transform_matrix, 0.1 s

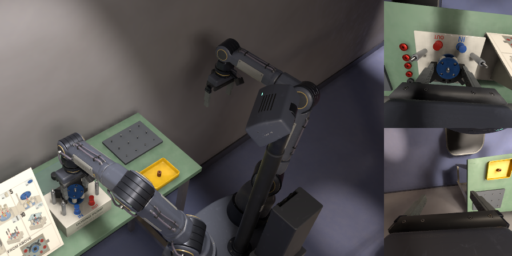R 396 -243 256, 0 0 -100, 0 100 0, 110. L 444 372 109, 0 0 -100, -3 100 0, 70. Base. Camera -464 889 1479, 46 -54 -71, -67 -73 12
right matrix: -1.000 0.002 -0.002 0.396 0.002 1.000 -0.001 -0.243 0.002 -0.001 -1.000 0.256; gripper: 0.110
left matrix: -0.999 -0.033 -0.003 0.444 -0.033 0.999 -0.001 0.372 0.003 0.000 -1.000 0.109; gripper: 0.070
base: 0.000 0.000 0.000

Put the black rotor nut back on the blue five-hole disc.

left matrix: -0.999 -0.033 -0.002 0.444 -0.033 0.999 -0.001 0.373 0.002 -0.001 -1.000 0.114
